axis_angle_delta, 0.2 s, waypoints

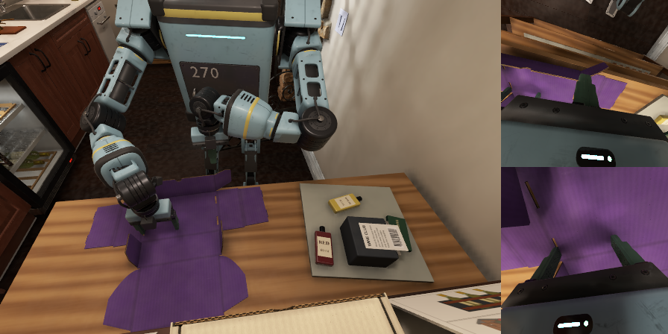R 511 -144 843, -1 -1 -100, -24 97 -1, 92. L 294 -6 943, 8 1 -100, -25 97 -1, 0. Base. Camera 819 153 1495, -67 -4 -74, -8 100 2

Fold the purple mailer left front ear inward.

right position: -0.3 0.8 -0.2; rotation: 0.48 -0.75 -0.47 0.1; gripper: 10.0
left position: -3.0 -0.2 -4.0; rotation: 0.91 0.41 -0.03 0.2
base: 0.0 0.0 0.0
